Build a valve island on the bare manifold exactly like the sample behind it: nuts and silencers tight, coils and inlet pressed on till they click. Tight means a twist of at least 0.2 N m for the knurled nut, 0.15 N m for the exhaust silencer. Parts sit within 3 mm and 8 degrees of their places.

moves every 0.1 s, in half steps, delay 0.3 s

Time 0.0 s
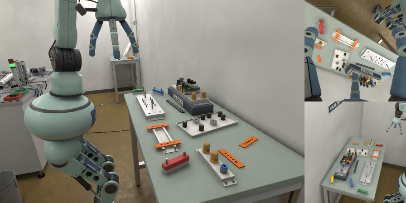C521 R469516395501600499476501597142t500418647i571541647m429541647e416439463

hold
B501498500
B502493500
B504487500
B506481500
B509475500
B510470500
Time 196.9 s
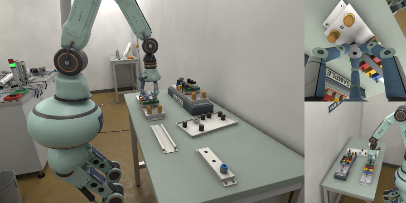C521 R496580466500600499468501595023t500480646i517509646m483510646e447445463

R502500501500616500500i484493492
R502500501500616500500
R502500501500614500500
R502500501500614500500
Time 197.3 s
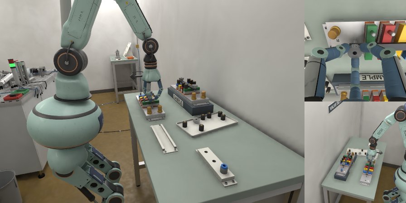C521 R496580466499600500551500586023t500480646i517509646m484510646e447445463

R502500501500614500500
R502500501501614498500
R502500501501614498500
R502500501500614500500
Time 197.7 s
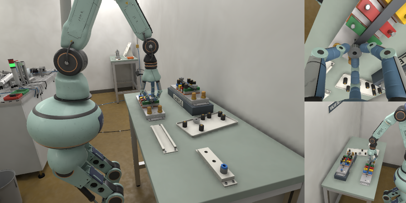C521 R496580466500600501598500518023t500480646i516509646m483509646e447445462

R502500501500616500500t500513494i486492492m515492492
R502500501500612500500
R501500498500614500500
R501500498501614498500
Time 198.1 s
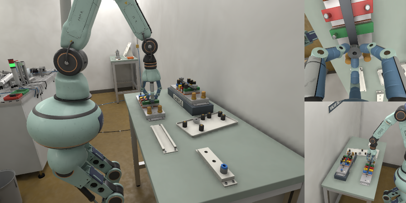C521 R496580466501600501577500437023t500480646i516509646m483509646e447444462

R500500500501614498500
R500500500500614500500
R500500500500612500500
R500500500500614500500
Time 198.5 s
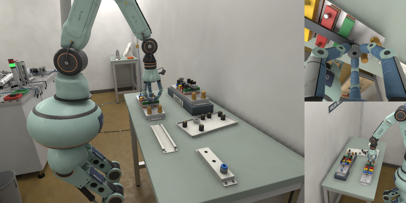C521 R496580466502600501503501400023t500480646i516509646m483510646e447444462

R500500500500616500500
R500500500500606500500
R500500500500566500500
R500500500498524499500
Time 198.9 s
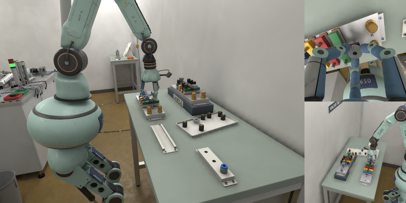C521 R496580466502600500426501433023t500480646i516510646m483510646e447444462

hold
R500500500500500500500
Ri486490492
hold
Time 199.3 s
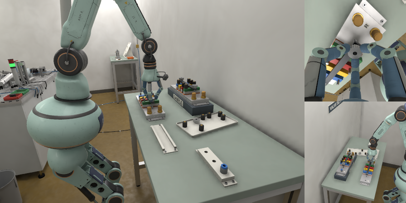C521 R496580466502600499406501467023t500480646i516510646m483510646e447444463

Rt500509496i489493495m512493495
R500500500500498500500t500503499i496498499m504498499
R500500500500496500500t500499500i501501500m499501500
R500500500500494500500t500497500i502502500m497502500
R500502500500490500500t500496500i503502500
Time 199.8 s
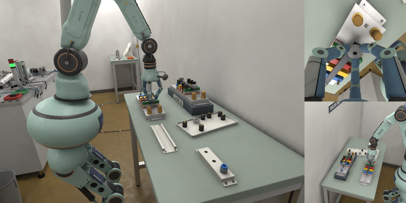C521 R496580466502600499406502467023t500480646i516509646m483510646e447444463

R502504501499478502500m498501500
R502504501501462502500t500499500i503501500m498501500
R502502501502430501500t500499500
R500500500500402500500
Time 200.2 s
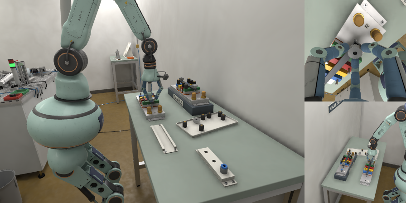C521 R496580466502600499408501461030t500477646i519512647m480512646e447445463

R498498499500390500500
R500500500500386500500
R500500500500386500500i501500500
R500500500500386500500
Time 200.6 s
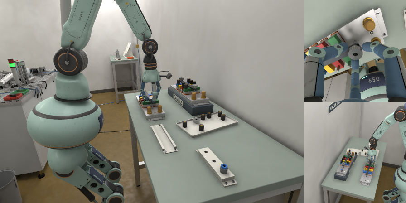C521 R496580466501600500446500416033t500475646i521512647m479512646e447445463

R500500500500388500500
R500500500500386500500t500499500
R500500500500384500500m499500500
R500500500500384500500
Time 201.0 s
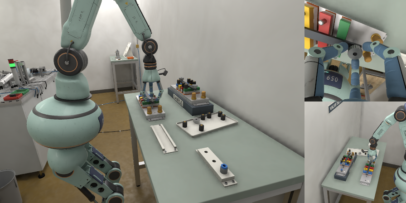C521 R496580466502600500527499404034t500475646i522512647m479512646e447445463

R500500500500386500500
R500500500500388500500
R500500500500386500500
R500500500499386502500
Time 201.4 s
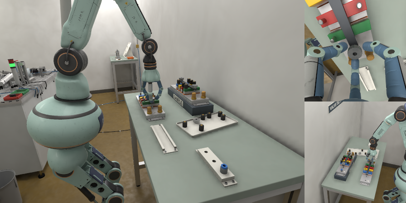C521 R496580466502600500591499459035t500474646i522512647m478512647e447445462

R500500500499386502500
R500500500500386500500
R500500500500386500500
R500500500500388500500
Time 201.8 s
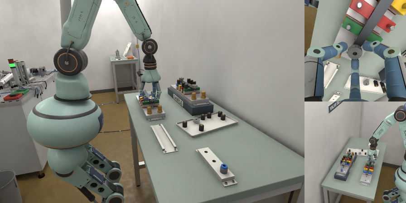C521 R496580466501600500591499542035t500474646i522512647m478512647e448445462

R500500500500386500500
R500500500500386500500
R500500500500386500500
R500500500500386500500
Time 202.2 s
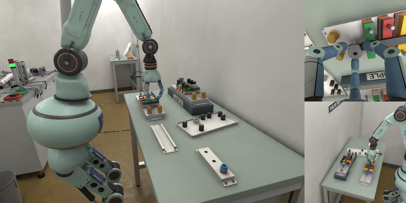C521 R496580466500600500527499596035t500474646i522512647m478512647e448445462

R500500500500386500500
R500500500500386500500
R500500500500386500500
R500500500501394498500
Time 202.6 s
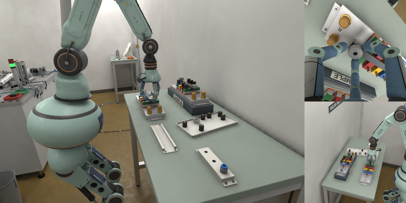C521 R496580466500600500444500583035t500474646i522512647m478512647e448445463

R500500500501432498500
R500500500500476500500
hold
hold
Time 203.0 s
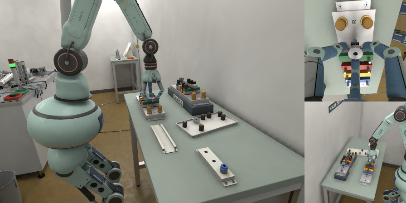C521 R496580466501600500402501518035t500474646i522512647m478512647e448445463

R500500500500504500500t500504500i495498500m504498500
R500500500500506500500
R500500500500512500500t500504500m504498500
R500500500500524500500t500504500i495497500m504498500
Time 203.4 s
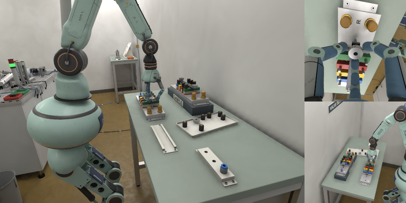C521 R496580466501600500401501514035t500474646i522512647m478512647e448445463

R500500500500558500500t500504500i499500500m504498500
R500500500500590500500t500504501m500500499
R500500500500606500500t500504498i492497496m506496497
R500500500500608500500t500508496i485492493m512492494
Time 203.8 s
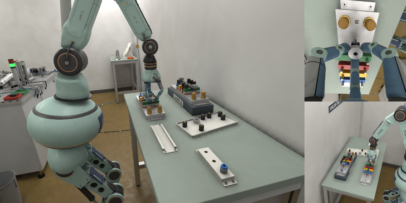C521 R496580466501600500404501530026t500479646i519510647m482511647e448445463

R500500500500608500500t500512493i480490489m517489491
R500500500500608500500i481490490
R500500500500610500500i482491491m515491492
R500500500500610500500
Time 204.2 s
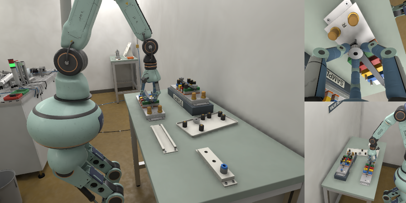C521 R496580466501600500453500588024t500480646i518510647m483510646e448445463

R502500501500608500500
R502500501500608500500
R500498500500608500500
R500500500500608500500
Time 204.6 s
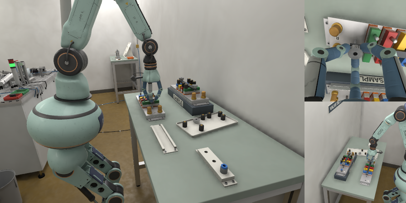C521 R496581466501600500533500594023t500481646i517509646m483509646e448445463

R502500501500606500500
R502498501500608500500
R500500500500608500500
R500500500501610498500
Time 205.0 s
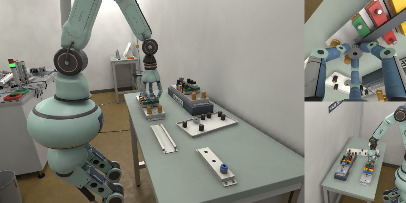C521 R496581466501600500592499540023t500480646i517509646m483509646e448445463

R500500500501608498500
R500500500500610500500
R502500501500608500500
R502500501500608500500
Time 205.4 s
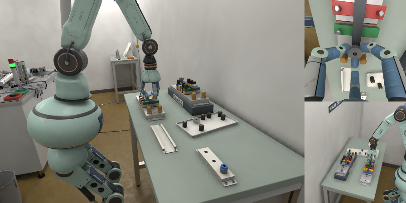C521 R496581466502600500592499461023t500480646i517509646m483509646e448445463

R500498500500608500500
R500500500500610500500
R502500501501608498500i484491492m517493492
R502498501501610498500
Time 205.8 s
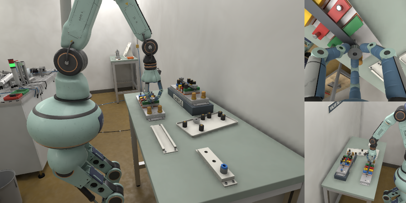C521 R496581466501600500534499406023t500480646i516509646m483509646e448445463

R500500500500610500500
R502500501500610500500
R502500501500608500500
R502500501500600500500
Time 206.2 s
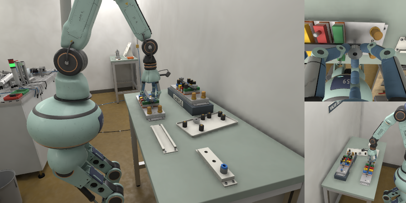C521 R496581466501600500455500411023t500480646i517509647m483510646e448445463

R500500500500562500500
hold
Rt500510496i486492492m513492493
R502500501500500500500t500508497i488493494m511494495
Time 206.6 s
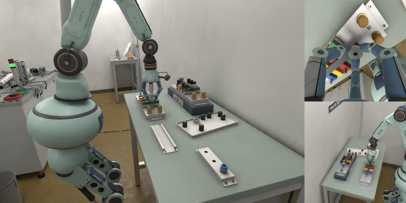C521 R496581466501600500406501466023t500481646i517509647m483510646e448445463

hold
Rt500506497i491495495m508495496
R500500500500498500500t500502499i497498499m503498499
R500500500500496500500t500499500i501500500m499500500
R500500500500494500500t500497500i502501500m497501500
R500500500500490500500t500496500i503502500m497502500
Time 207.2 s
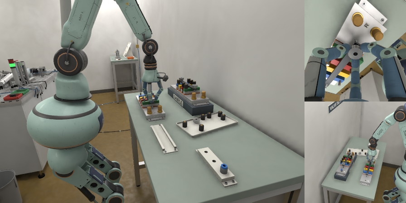C521 R496581466501600500405501469024t500481646i518510647m483510646e448445463

R500500500500478500500
R500500500500462500500t500499500i503502500m498501500
R500500500500430500500t500499500
R500500500500400500500
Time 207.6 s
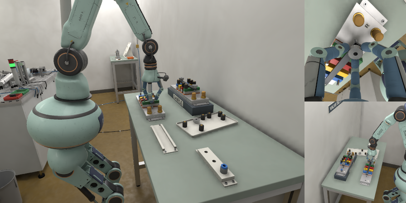C521 R496581466501600500407501463030t500477646i520511647m480512647e448445463

R500500500500390500500
R500500500500388500500t500499501
R500500500500386500500
R500500500500384500500
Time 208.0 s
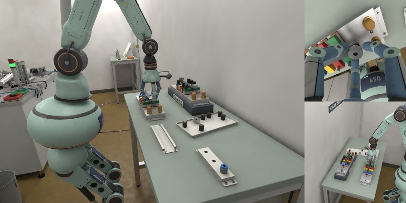C521 R496581466501600499443500417034t500476646i522513647m479512647e448445463

R500500500500386500500
R500500500502386501500
R500500500502386501500
R500500500500388500500
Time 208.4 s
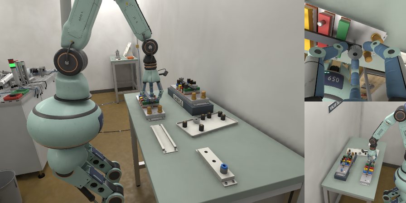C521 R496581466501600499526499403035t500475647i523513647m479512647e448445463

R500500500500388500500
R500500500500386500500
R501500498500386500500
R500500500500386500500
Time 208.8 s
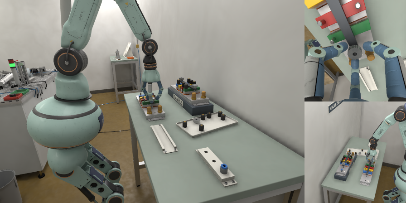C521 R496581466501600500590499456035t500475647i523513647m478512647e448445462

R500500500500388500500
R500500500500388500500
R500500500500386500500
R500500500500386500500
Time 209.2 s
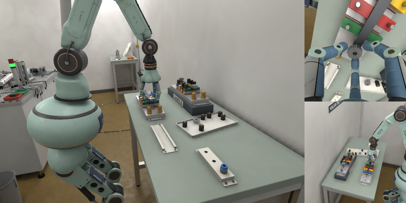C521 R496581466501600501591499540035t500475647i523513647m478512647e448445462

R500500500498386499500
R500500500498386499500
R500500500500386500500
R500500500500386500500
